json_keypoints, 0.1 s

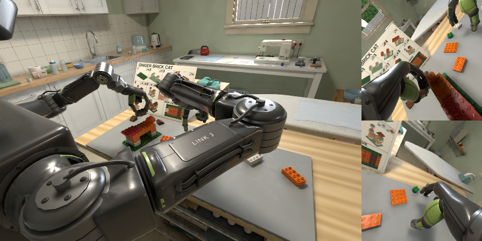R 536 -126 118, 3 -1 -100, 94 -35 3, 77, tips 15 0 124, 24 92 125, 6 93 125, -10 40 66, -21 39 59. L 502 133 136, 3 0 -100, -93 36 -3, 25, tips 15 -28 124, 23 -69 125, 5 -69 125, -11 -42 56, -22 -42 51. Base. Camera 0 -407 490, 72 47 -51, 52 -86 -6
{"right": {"points": [532.1, -125.7, 237.7, 490.0, -109.4, 116.3, 581.3, -143.5, 119.2], "thumb": [15.0, 0.2, 124.1], "index": [24.2, 92.5, 125.3], "middle": [6.5, 92.8, 125.3], "ring": [-9.7, 39.8, 65.7], "little": [-21.3, 39.2, 59.3]}, "left": {"points": [498.4, 133.7, 255.7, 481.3, 141.5, 135.0, 523.5, 125.1, 136.5], "thumb": [15.4, -28.5, 123.7], "index": [23.1, -69.0, 125.0], "middle": [5.4, -68.6, 124.6], "ring": [-10.5, -42.4, 56.1], "little": [-22.0, -41.6, 50.8]}, "base": [0.0, 0.0, 0.000]}

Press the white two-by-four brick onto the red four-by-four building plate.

{"right": {"points": [535.2, -179.3, 227.5, 493.7, -161.2, 106.2, 583.5, -199.2, 109.0], "thumb": [15.0, 0.3, 123.9], "index": [24.1, 92.7, 125.2], "middle": [6.4, 93.4, 125.1], "ring": [-9.7, 39.8, 65.5], "little": [-21.2, 39.2, 58.7]}, "left": {"points": [512.1, 109.9, 252.5, 501.5, 114.6, 132.1, 531.3, 107.5, 133.1], "thumb": [19.3, -62.7, 107.9], "index": [21.2, -50.7, 119.4], "middle": [5.0, -51.6, 117.9], "ring": [-10.3, -42.2, 56.2], "little": [-21.6, -41.6, 50.7]}, "base": [0.0, 0.1, 0.000]}
